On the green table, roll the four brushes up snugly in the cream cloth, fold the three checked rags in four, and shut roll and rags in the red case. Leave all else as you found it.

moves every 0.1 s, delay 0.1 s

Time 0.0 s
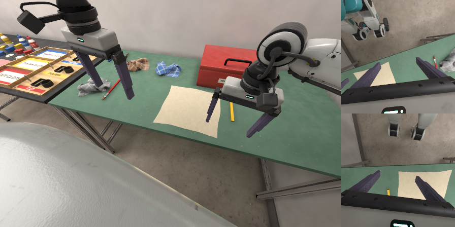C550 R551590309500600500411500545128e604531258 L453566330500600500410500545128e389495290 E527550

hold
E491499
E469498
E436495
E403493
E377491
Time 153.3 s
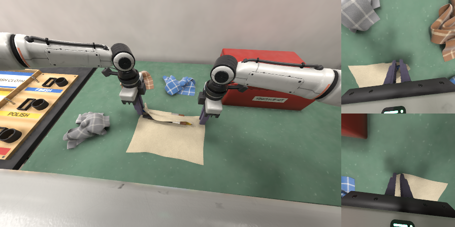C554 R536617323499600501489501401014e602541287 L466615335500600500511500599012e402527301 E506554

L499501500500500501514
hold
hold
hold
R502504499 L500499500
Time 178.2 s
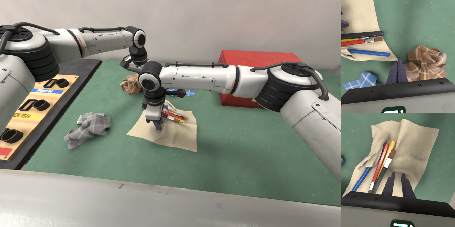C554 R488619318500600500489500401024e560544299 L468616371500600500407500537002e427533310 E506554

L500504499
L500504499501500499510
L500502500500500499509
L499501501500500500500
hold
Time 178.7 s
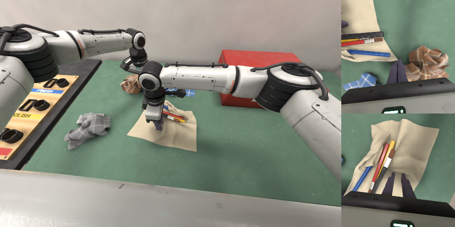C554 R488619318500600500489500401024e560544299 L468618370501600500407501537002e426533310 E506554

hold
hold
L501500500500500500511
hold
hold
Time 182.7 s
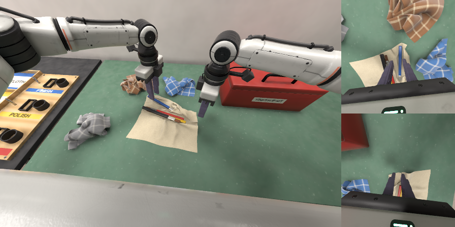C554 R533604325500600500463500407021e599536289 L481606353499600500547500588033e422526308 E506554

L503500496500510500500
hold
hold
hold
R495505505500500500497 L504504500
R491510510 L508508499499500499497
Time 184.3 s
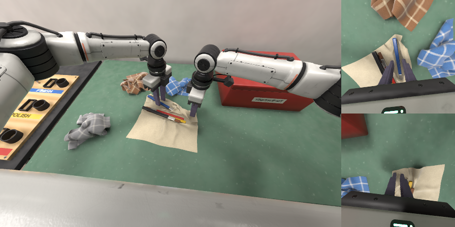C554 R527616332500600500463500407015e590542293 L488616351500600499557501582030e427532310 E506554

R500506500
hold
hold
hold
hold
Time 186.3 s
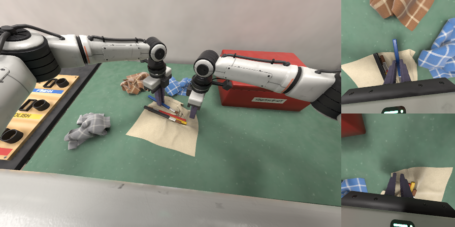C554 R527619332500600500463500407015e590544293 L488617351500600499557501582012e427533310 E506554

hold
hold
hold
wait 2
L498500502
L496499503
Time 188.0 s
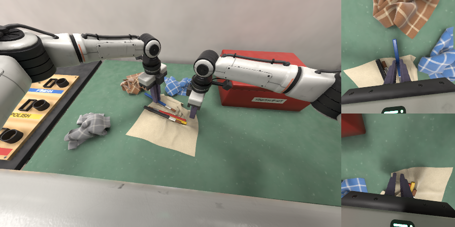C554 R527619332500600500463500407015e590544293 L483616354500600499557500582012e425533309 E506554

L496499503
L496499503
L495499503
L495499504
L496499504
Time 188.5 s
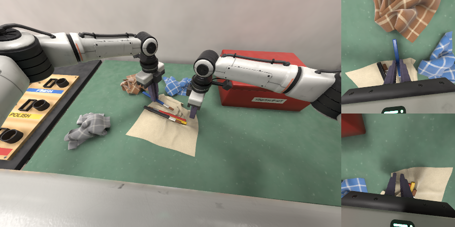C554 R527619332500600500463500407015e590544293 L480616356500600499557500582012e423533309 E506554

L496499503
L495499503
L495499504
L496499504
L496499503
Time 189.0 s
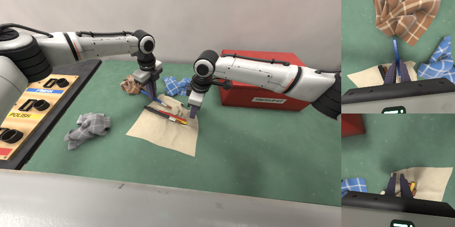C554 R527619332500600500463500407015e590544293 L477615358500600499557500582012e423533309 E506554

L495499503
L496499503
L498500502
hold
hold
R500494500 L499493500
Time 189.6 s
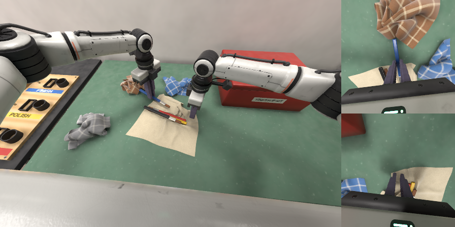C554 R527619332500600500463500407015e590544293 L476614359500600499557501582012e422533309 E506554

R500486500500499501504 L498485499
R500481500 L497482498
R501481499500500500506 L497483498
R502482498 L494484499501500500500
R504484497499500500507 L490487499
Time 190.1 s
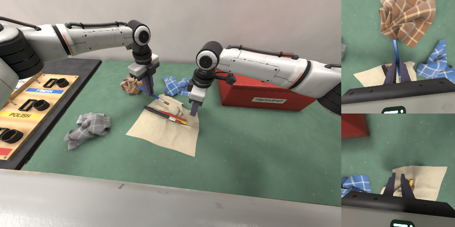C554 R527612332499600500464500407021e591541292 L474607359500600500557500582012e420530308 E506554

R507486493 L483491499500496500500
R511488490500500500508 L476494500499491500500
R515491487 L470497500499489500500
R517492486500500500507 L467500500500489500500
R518492485 L466501500500489500500
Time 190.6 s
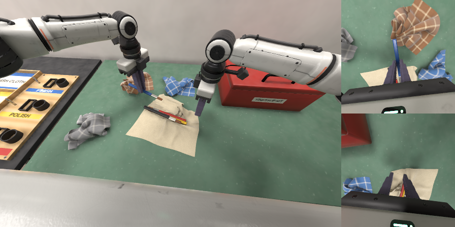C554 R532605328499600500464500407036e597538290 L464603358500600500548500588012e411528305 E506554

R518492485499500500508 L466500500500489501500
R517492485 L466500500500490501500
R516492486 L465500500500490500500e481497488
R510495491e510497493 L465500500499489500500
L467500500500489500500
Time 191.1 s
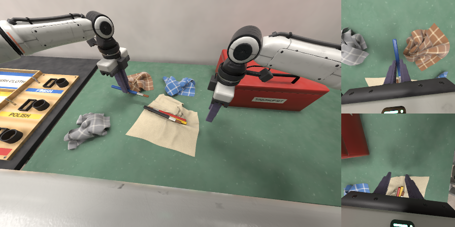C554 R541599320499600500464500407051e608536283 L445602358500600500529500596012e399527299 E506554

L469502500500489501500
L472506500500490501500
L479509501500494500500
L485513501500498500500
L491516501
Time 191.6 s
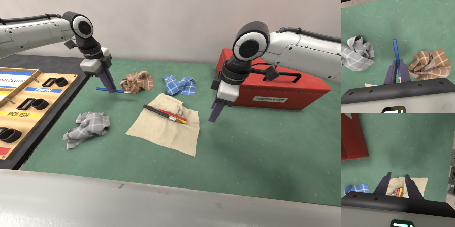C554 R542598319499600500464499407051e608534283 L429604358500600500512500599012e392528294 E506554

L495517500
L497515500
L498513500
L499511500
L500509500
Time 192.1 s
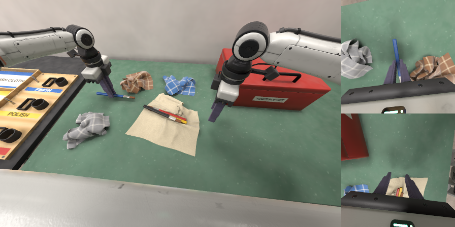C554 R542598319499600499464499407051e608534283 L426612359500600500511500599012e391531293 E506554

L501508500
L500507501500500500508
L500505501
L500503500500500500510
hold
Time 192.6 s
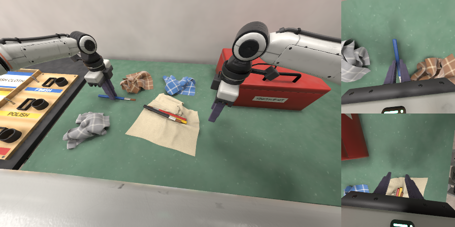C554 R542598319499600500464499407051e608534283 L426616359500600500512500599012e391533294 E506554

hold
hold
L500500500
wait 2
L500492500
L500484500
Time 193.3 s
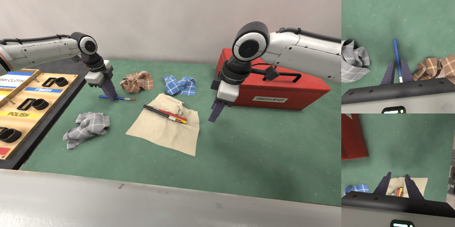C554 R542598319499600499464499407051e608534283 L426616359500600500511500599022e391533294 E506554

L500480500e498488497
L501481500
L504483498
L509485496
L517488494500503499500
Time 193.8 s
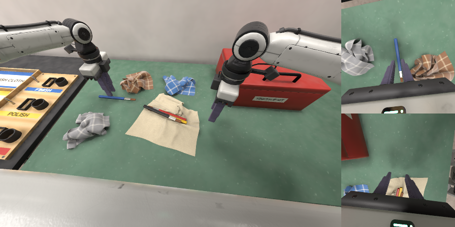C554 R542598319499600499464499407051e608534283 L427606358500600500511500599022e391529293 E506554

L524493490500506499503
L530497487500506500500
L534498486500506500500
L536498486500507500500e511496508
L536498485499507500503e513495509
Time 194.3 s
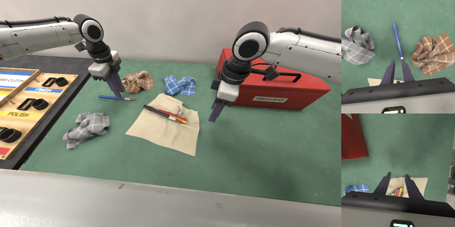C554 R542598319499600499464499407051e608534283 L442603352500600501522499598025e393527294 E506554

L536498485499507500500e514495509
L536499485500507500500
L536499485500507500500
L535499485500507499500
L535498485500507499500
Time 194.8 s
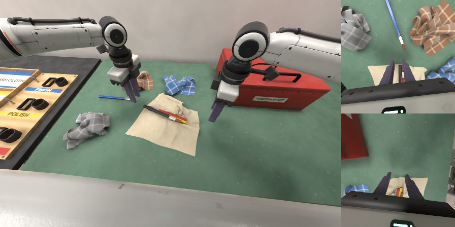C554 R542598319499600499464499407051e608534283 L462602344500600500535500594026e401525300 E506554

L535498486499507500504
L534500487499506500500e522497510
L531502488500506500500e520496508
L525504489
L520507491
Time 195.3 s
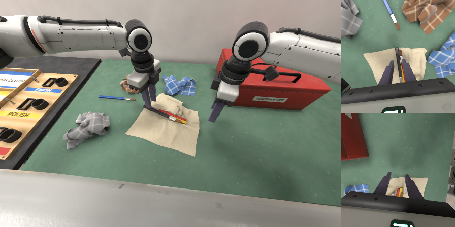C554 R542598319499600500464499407051e608534283 L480602337500600500546500589030e412524305 E506554

L517510494500500499500
L513510496
L507506497
L502502499
hold
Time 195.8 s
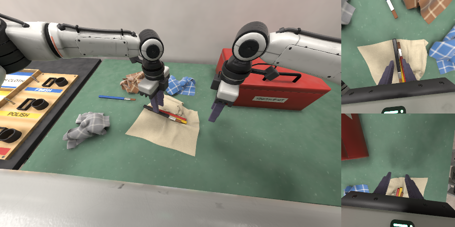C554 R542598319499600500464499407051e608534283 L487606334500600500546500589030e418526307 E506554

hold
L500505499
L499510499500501500497
L499512499
L499511499
L499511498500501500497
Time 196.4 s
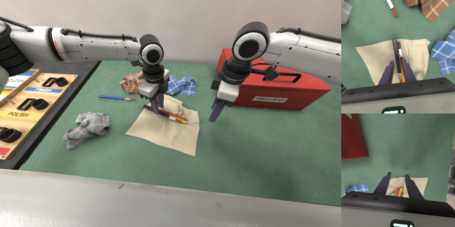C554 R542598319499600500464499407051e608534283 L487610333500600500546500589029e418528307 E506554

L499510499
L500507500
hold
hold
L500499500500500500494
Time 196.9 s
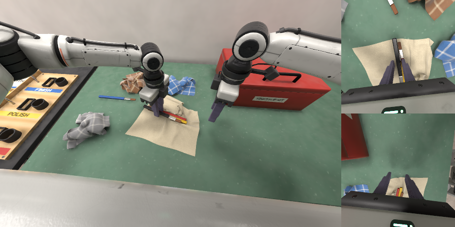C554 R542598319499600500464499407051e608534283 L487614333500600500547500588026e418531307 E506554

hold
L500500500500500500497
L500500500500500500494
L500500500500500500494
hold
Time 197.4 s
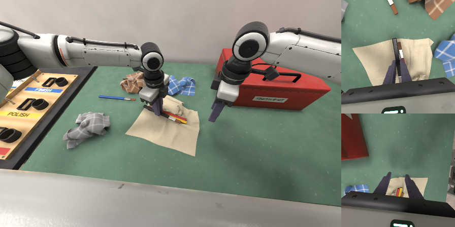C554 R542598319499600500464499407051e608534283 L487614333500600500547500588015e418530308 E506554

L500500500500500500495
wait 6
L499492500
L498484500
L498481500e497487498
L498481500
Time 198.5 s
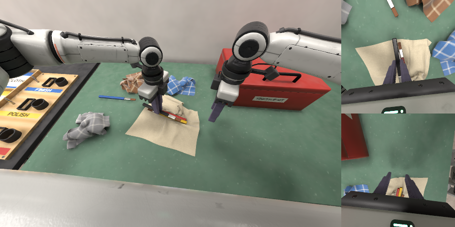C554 R542598319499600500464499407051e608534283 L486609333500600500547500588014e417529307 E506554

L495483501499499501500
L490486502
L481490505500497500500
L474493508500494500500
L468497510500493500500
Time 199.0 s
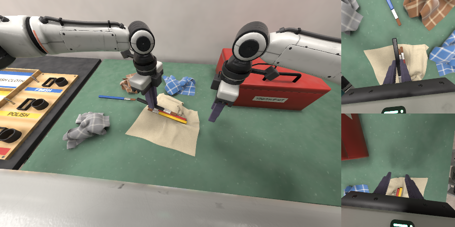C554 R542598319499600500464499407051e608534283 L480602335500600500544500590014e413524305 E506554

L464500511500493500500
L463501512500493500500e477499488
L463500512500493501500
R497500501 L463499512500493501500
R492500503 L462500512500493500500
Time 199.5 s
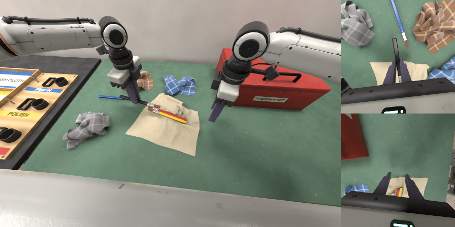C554 R542598319499600500464499407051e608534283 L460601341500600500531500595014e400524299 E506554

R484500504 L462500512500493500500
R477500506 L463500512500493500500
R472501508 L463500511500493501500e486500489
R469501509501501499497 L463501511500493501500e487500489
R467501509 L466502511501493500500e489500490
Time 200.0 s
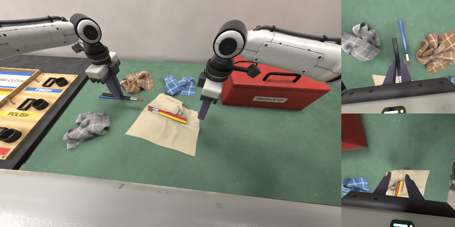C554 R531599322500600499463499407051e600535288 L439602347500600499518501598014e390526292 E506554

R466500509500501500500 L470505509500494500500
R467500509500501501500 L477509507500496501500
R467500509 L484513504
R467501509501501500500 L491516502
R467500509e468497508 L494517501
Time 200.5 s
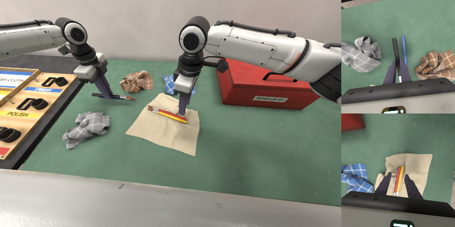C554 R512598327500600499462500408048e582534296 L426605351500600500511500599014e386527289 E506554

R470502508e471497506 L497515501
R474503507 L499512500
R481506505500501501500 L500511500
R487508503 L500510500
R492509502501500500500 L500509500
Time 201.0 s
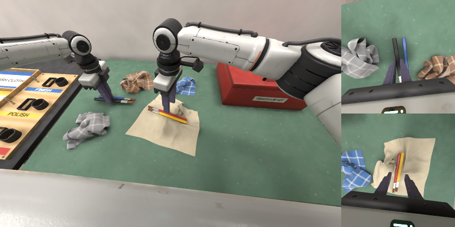C554 R499601331500600499460499408048e567535299 L425614351500600500511500599014e386531289 E506554

R496510501 L500508500500500499510
R497511500 L500505500500500499507
R498511500
R498507500
hold
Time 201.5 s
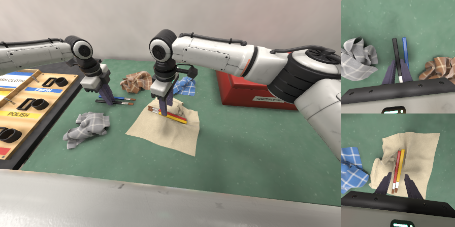C554 R496606331501600500461500408048e564538299 L425616351500600500511500599022e386532289 E506554

hold
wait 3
R496504503500500500496 L500489500
R492509506 L500479501
R491512507500500501500 L500475501
R491512506500501501496 L500476500
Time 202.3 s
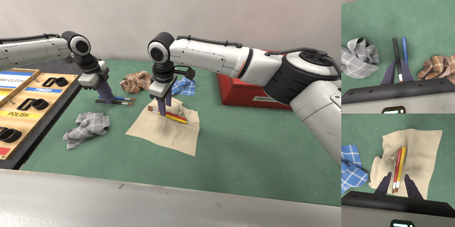C554 R495608332501600500461500408045e562539299 L425612351500600500511500599021e386531289 E506554

R495510504 L500475500
R498508501500500500496 L501476498500501501503
R500507500 L505484490
R500507500 L510493482500500500500e494494493
R500508500 L512497477e492496491
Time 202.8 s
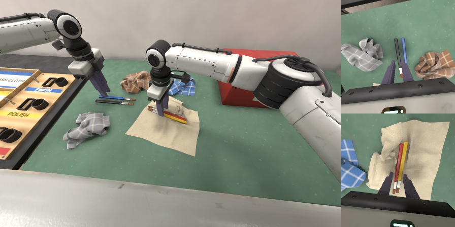C554 R492613334500600500460500408037e558542299 L426600349499600500512500599021e385527287 E506554

R500507500500500500496 L513496476e493498492
R500504500 L513496476500500500500e494499493
R500501500500500500496 L512497477500500500503e495499494
R500500500 L512497477e496496494
R500500500500500500496 L512496477e497496495
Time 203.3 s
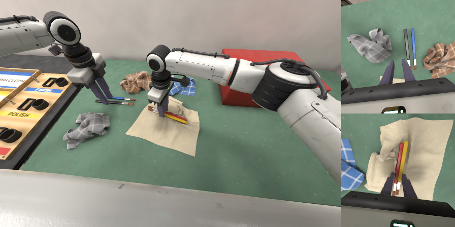C554 R492616334500600500460500408029e558544299 L433598337499600501511499599027e381525283 E506554

L513496476e497499496
R500500500500500500496 L513496476499500500503
L512497477
L511497479
L507498487
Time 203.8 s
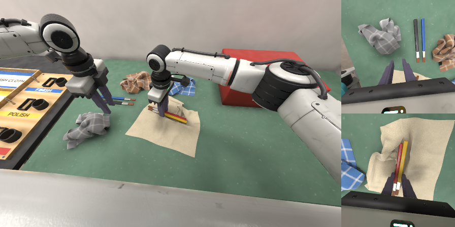C554 R492616334500600500460500408026e558544299 L440596324499600501511499599030e379524280 E506554

hold
hold
L500500500
hold
hold
hold
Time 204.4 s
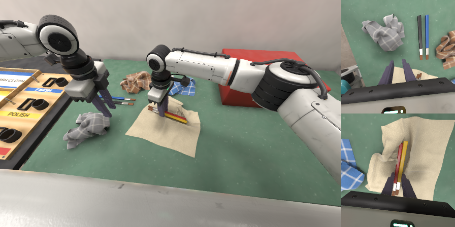C554 R492616334500600500460500408026e558543299 L442595320499600500511500599030e379524280 E506554

hold
R500495500
R500490500
R500487500
R500487500
R500487500
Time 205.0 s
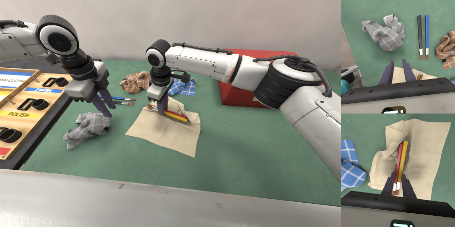C554 R492612334500600500460500408026e559542299 L442595320499600500511500599030e379524280 E506554

R500488500
R500488500e502490500
R500488500
hold
R499498500
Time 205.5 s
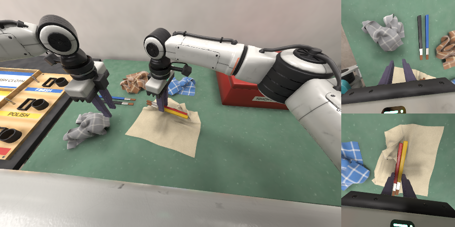C554 R492606334500600500460500408026e559538299 L442595321499600500511500599030e379524280 E506554

hold
hold
hold
hold
hold
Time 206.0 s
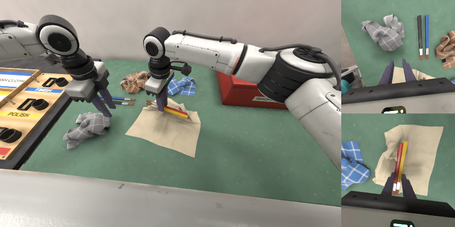C554 R492606334500600500460500408026e558537299 L442595321499600500511500599030e379524280 E506554

hold
hold
hold
R511495496501503500500
R521491492501505500500
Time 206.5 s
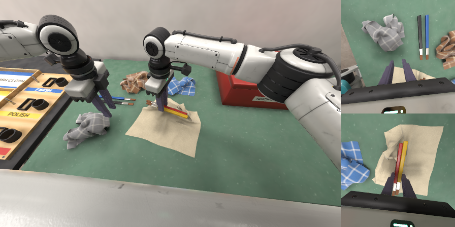C554 R492605334500600500460500409026e559537299 L442595320499600500511500599030e379524280 E506554

R526489491500506500500
R525491491499506500500
R526492491499506500500 L500500500
R528493490499506500500
R531494490500509500500
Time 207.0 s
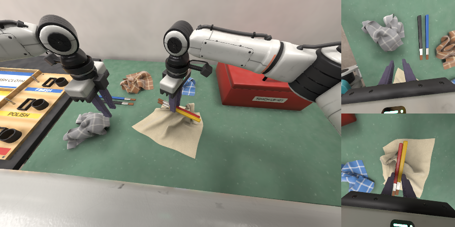C554 R507600329499600501449500414026e574536298 L442595320500600500511500599030e379524280 E506554

R533497490500513499500e531495492
R536499490499515499500
R538500490499515500500
R538501490499515500500
R538501490499515500500
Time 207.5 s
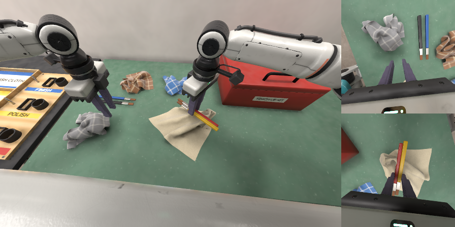C554 R526599323499600501429500429026e593535292 L442595320500600500511500599030e379524280 E506554

R538501490499514499500
R538501490499514499500
R538500490500515500500e530497477
R538500489500515500500
R538500489499515499500
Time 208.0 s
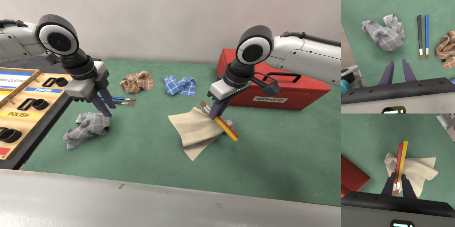C554 R547599318500600501412500452026e610535281 L442595320500600500511500599030e379524280 E506554

R538501490499514499500
R538501490500514500500
R539501490500515500500
R539500490499515500500
R538500490499515499500
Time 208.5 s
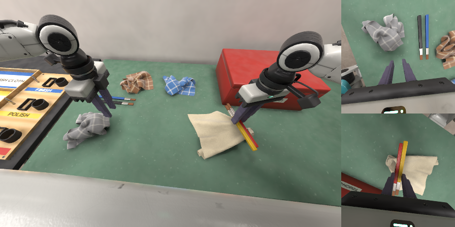C554 R568600312500600501402500479026e624536265 L442595320500600500511500599030e379524280 E506554

R538501490500514499500
R538501490500514500500
R535503491500515500500
R531506492500514499500
R524511494500508499500
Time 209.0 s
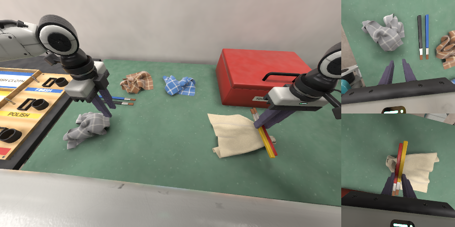C554 R588601307500600501400500506026e633536248 L442595320500600500511500599030e379524280 E506554

R518515496
R512518498
R508518499500500500500
R505516499
R503513500500500500506
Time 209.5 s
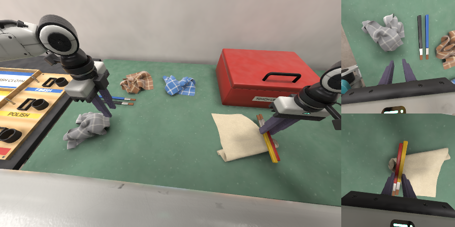C554 R596610305500600500401500511025e635538242 L442595320499600500511500599030e379524280 E506554

R501511500
R500510500e500499501
R499509500
R499508501500500500510
R500506500500500500509
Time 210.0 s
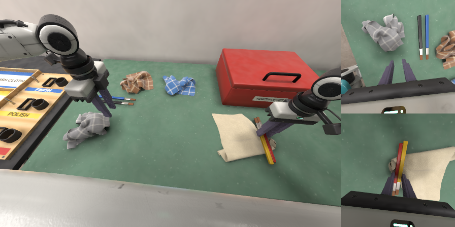C554 R596615305500600500401500511025e635538242 L442595320499600500511500599030e379524280 E506554

hold
hold
hold
hold
hold
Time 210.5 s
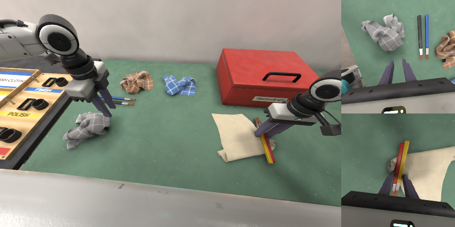C554 R596616305500600500401500511034e635539242 L442595320499600500511500599030e379524280 E506554

hold
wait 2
R500498500 L517501501500497498500
R500497500 L534502502501494497500
R500497501 L541502503501492497500e520495522
R500497501500501501500 L541502502501492496500e522494521
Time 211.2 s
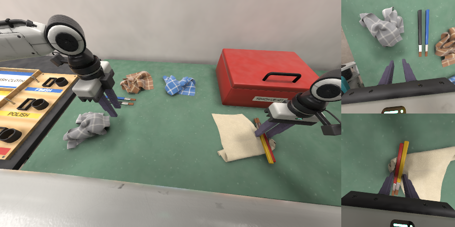C554 R596615305501600500401500511034e635538242 L449596321502600501507499600030e382524284 E506554

R500497506 L540502502501493496500
R501499511 L539502502501493496500
R501500513 L540502503501492496500
R501500513 L540502503501492496500
R502500513 L540502503501493496500e527499517
